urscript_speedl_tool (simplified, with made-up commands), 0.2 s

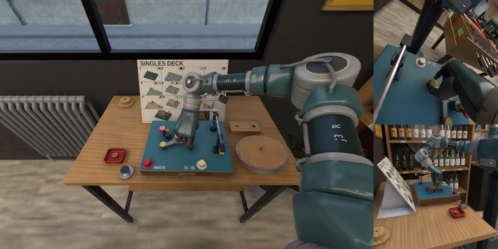R 13 459 348, 1 100 0, -33 0 -94, 10, tips 17 30 124, 15 64 125, 7 45 63, -10 43 56, -22 42 51. Base. Camera 1343, 0 71 70, 100 0 0

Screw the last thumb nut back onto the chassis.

speedl(in_tool([0.001, -0.001, 0.000, 0.00, 0.00, 0.00]), a=5)
rq_move(255)
set_thumb([-0.006, -0.004, -0.001])
set_index([0.000, 0.000, 0.000])
set_middle([0.000, 0.000, 0.000])
set_ring([0.000, 0.000, 0.000])
set_little([0.000, 0.000, 0.000])
set_base([0.000, 0.000, 0.00])
